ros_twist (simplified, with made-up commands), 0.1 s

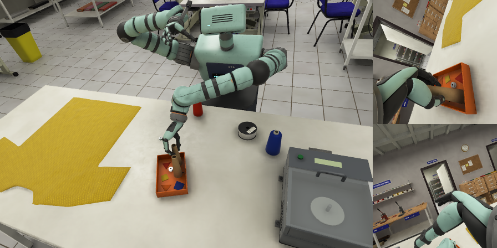R 484 -81 1240, 59 76 -27, 80 -54 26, 81, tips 13 -10 103, 18 89 104, 3 90 105. L 690 -82 894, 23 24 -94, -91 40 -12, 18, tips 12 -24 104, 20 -54 105, 5 -54 105. Camera 1198 223 1563, -67 -31 -68, -33 94 -11

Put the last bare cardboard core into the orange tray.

right_twist: {linear: {x: 0.000, y: 0.000, z: 0.000}, angular: {x: 0.00, y: 0.00, z: 0.00}}
right_gripper: {position: 0.081}
right_thumb: {thumb_x: 0.000, thumb_y: 0.000, thumb_z: 0.000}
right_index: {index_x: 0.000, index_y: 0.000, index_z: 0.000}
right_middle: {middle_x: 0.000, middle_y: 0.000, middle_z: 0.000}
left_twist: {linear: {x: 0.000, y: 0.000, z: 0.000}, angular: {x: 0.00, y: 0.00, z: 0.00}}
left_gripper: {position: 0.003}
left_thumb: {thumb_x: -0.006, thumb_y: 0.025, thumb_z: 0.007}
left_index: {index_x: 0.000, index_y: 0.000, index_z: 0.000}
left_middle: {middle_x: -0.008, middle_y: -0.010, middle_z: -0.005}
